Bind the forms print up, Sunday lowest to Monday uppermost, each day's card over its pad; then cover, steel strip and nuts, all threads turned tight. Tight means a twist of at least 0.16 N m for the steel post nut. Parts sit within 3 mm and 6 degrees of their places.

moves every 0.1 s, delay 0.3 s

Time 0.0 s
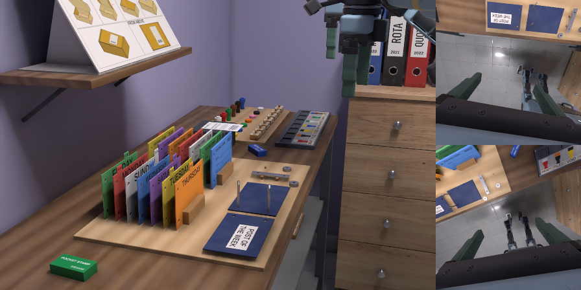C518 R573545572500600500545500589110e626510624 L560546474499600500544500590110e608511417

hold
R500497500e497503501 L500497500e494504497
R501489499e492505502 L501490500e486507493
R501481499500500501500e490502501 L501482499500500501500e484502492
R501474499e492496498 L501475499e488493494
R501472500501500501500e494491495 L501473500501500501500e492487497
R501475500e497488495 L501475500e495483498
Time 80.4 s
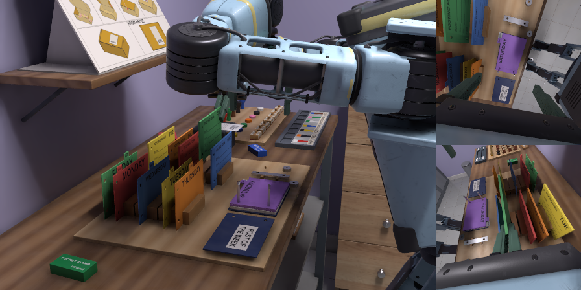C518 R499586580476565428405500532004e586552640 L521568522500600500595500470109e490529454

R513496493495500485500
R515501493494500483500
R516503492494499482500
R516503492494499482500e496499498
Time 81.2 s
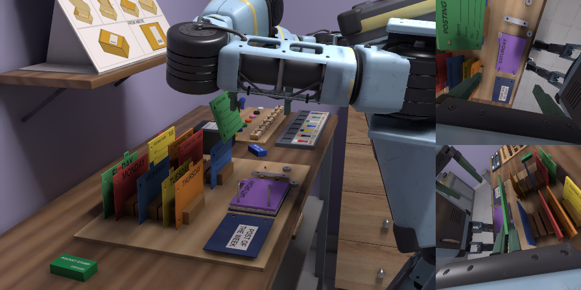C518 R509576574501559419414541529004e582549639 L521568522500600500595500469109e490528454

R515502493494500483500
R515501492494499483500
R513501490495499482500
R511501487495500482500
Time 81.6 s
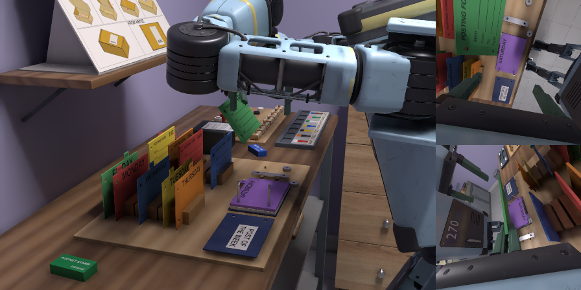C518 R516576571516550415428565525004e582552638 L521568522500600500595500470109e490529454

R508501485494500483500e494505496
R505501483494500483500
R503500482495500483500
R504500482495500483500e493519491
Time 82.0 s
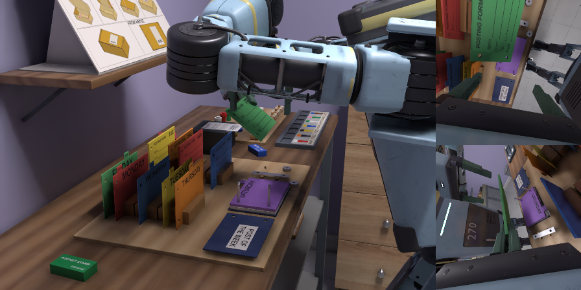C518 R522577566528536411448584518004e580555637 L521568522500600500595500470109e490529454

R504500482494500483500e495527489
R504500482494500483500e497528488
R503499483494500483500e498526487
R503499484495500484500e499523488
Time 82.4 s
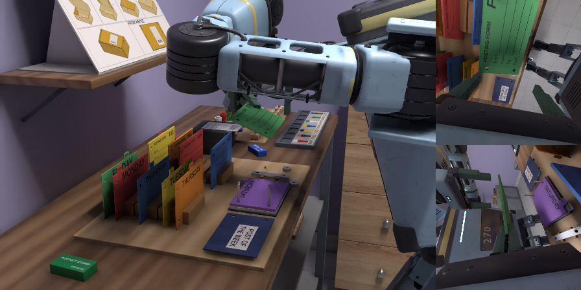C518 R523577558535520408472595510004e576563633 L521568522500600500595500470109e490529454

R502500488496500488500e500517491
R501500493497500493500e500511494
R500500497e500505497
Re500502499
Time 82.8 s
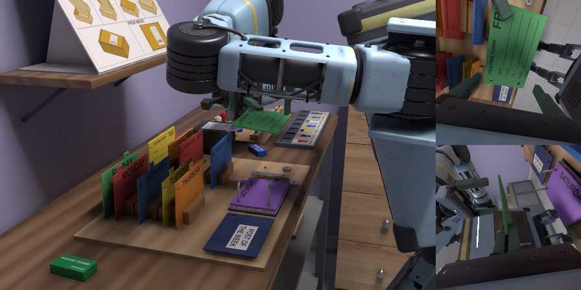C518 R525577550538503408496600502004e576572628 L521568522500600500595500469109e490529454

R500500500500500500500
hold
hold
L501505501
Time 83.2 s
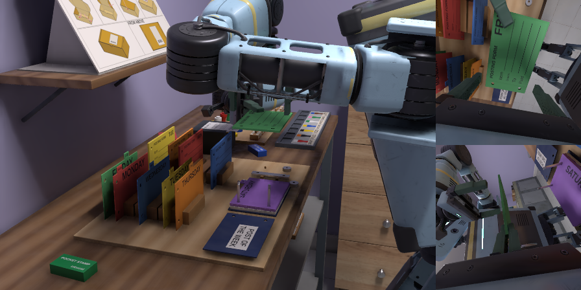C518 R525577549538500408500600500004e575574627 L521568522500600500595500469109e490529454

L501511501500499500500
L501515501
L501515501500499500500
L501514501
L501512500
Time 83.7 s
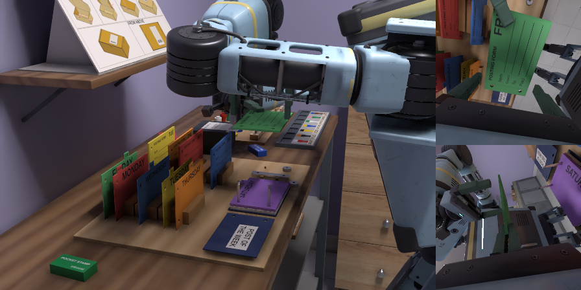C518 R525577549538500408500600500004e575574627 L521572522500600500596500470109e490531454

L500507500
hold
hold
L500500500500500500484
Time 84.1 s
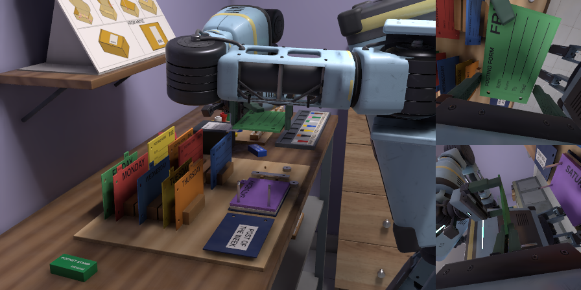C518 R525577549538500408500600500004e575574627 L521577523500600500596500471109e490534454

hold
hold
hold
R500500500500500500518
hold
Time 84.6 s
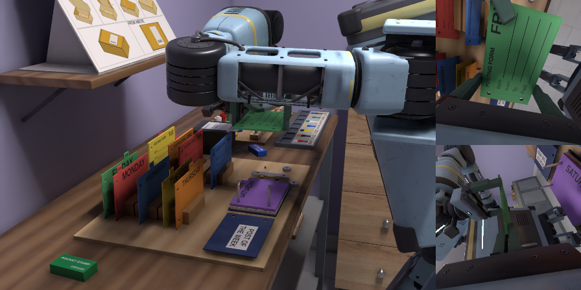C518 R525577549538500408500600500004e575574627 L521577523500600500596500471104e490534454

hold
hold
R499500501
R496500509e501503499
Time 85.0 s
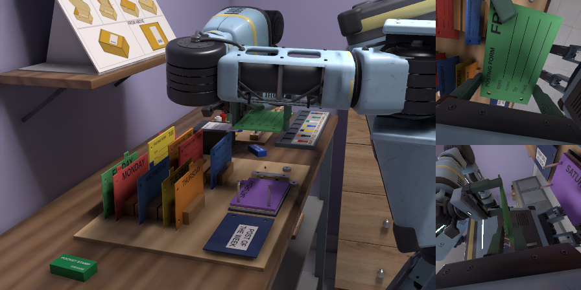C518 R525577549538500408500600500022e575574627 L521577523500600500596500471104e490534454

R493500518e501505498 L500501500
R493500526501499501500 L500506500
R497500530503498504500 L500515500
R511500525507496508500 L499530500
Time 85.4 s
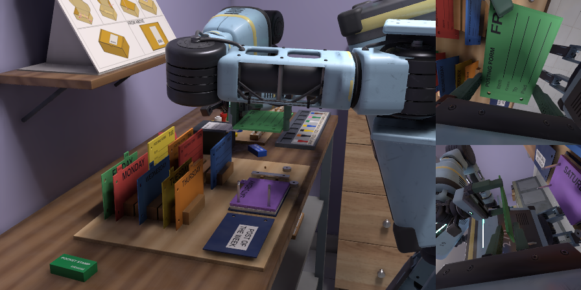C518 R523577553538500408500600500022e576575627 L521578523500600500596500471104e490534454

R526500517510494510500 L500542500500501499500
R533499513511493512500 L500545500
R533500512511493512500 L500542501501501500500
R527500509509495510500 L500530500
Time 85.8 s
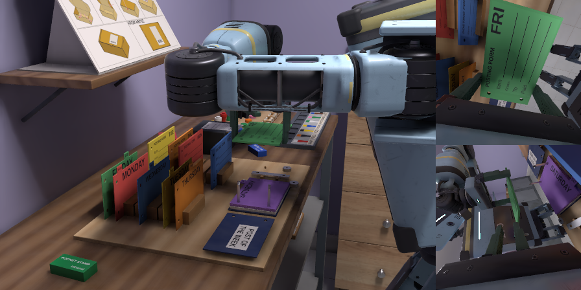C518 R528577564543513411490599509022e579571631 L521590523500600499595500470104e490542453

R518500506506496507500 L500518500
R509500503 L500508500
hold
R500500500500500500500
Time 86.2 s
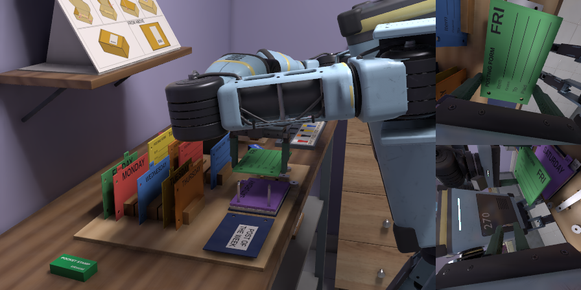C518 R540577568546531417474594521022e587566636 L521604523500600500595500469104e491550452

hold
R500500500
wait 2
L498500494e499496494
L496501489
L497503490
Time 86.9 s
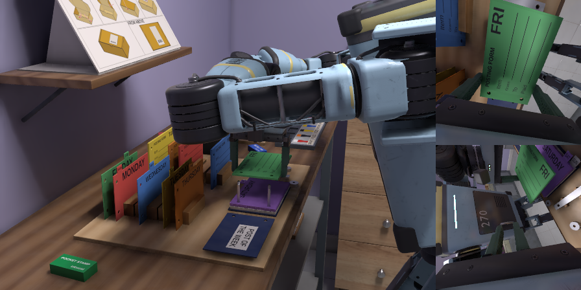C518 R540577568547532418473594522022e588565637 L521605523500600500595500469104e491550452

L498506494
L499507498
L500508500
L500506500
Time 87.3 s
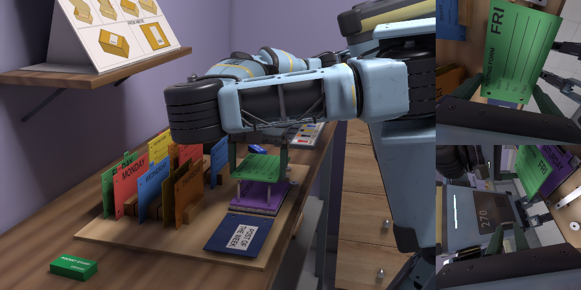C518 R540577568547532418473594522022e588565637 L519606519500600500595500469104e490550448

L500503500
hold
hold
hold
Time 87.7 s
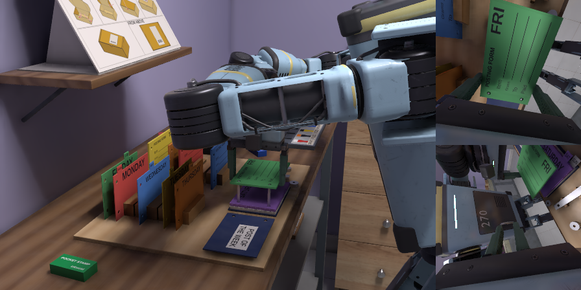C518 R540577568547532418473594522022e588565637 L519609519500600500595500469104e490551448

R500500500502499501540 L500509500
R500500499503498503540 L500518500
R501500498505497506540 L500522500
R502500498507496508540 L500520500
